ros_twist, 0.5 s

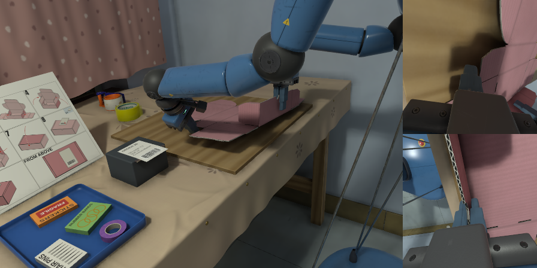R 395 -72 76, -1 11 -99, 100 7 0, 7. L 552 175 55, 12 -57 -81, 2 -82 57, 0. Base. Camera -93 785 434, 65 -64 -41, -73 -67 -11

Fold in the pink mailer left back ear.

right_twist: {linear: {x: 0.000, y: 0.004, z: -0.035}, angular: {x: -0.11, y: -0.02, z: -0.01}}
right_gripper: {position: 0.000}
left_twist: {linear: {x: 0.007, y: -0.075, z: -0.011}, angular: {x: 0.07, y: 0.01, z: 0.00}}
left_gripper: {position: 0.000}
cmd_vel: {linear: {x: 0.000, y: 0.000}, angular: {z: 0.000}}
